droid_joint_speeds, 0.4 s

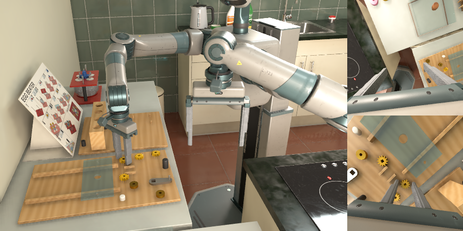R joints 96 -1 -106 80 -81 75 53, 599 111 25, 0 0 -100, 44 -90 0, 46. L joints 130 80 -101 118 110 -111 107, 413 475 263, 0 0 -100, 91 -42 0, 128. Torso joints 663. Base. Camera 807 1164 743, -33 -83 -46, -93 37 -1

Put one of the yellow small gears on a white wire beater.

[0.00, -0.01, 0.00, -0.01, 0.01, 0.01, -0.01, 0.79, 0.00, 0.00, 0.00, 0.00, 0.00, 0.00, 0.00, 0.00, 0.000, 0.000, 0.000, 0.000]
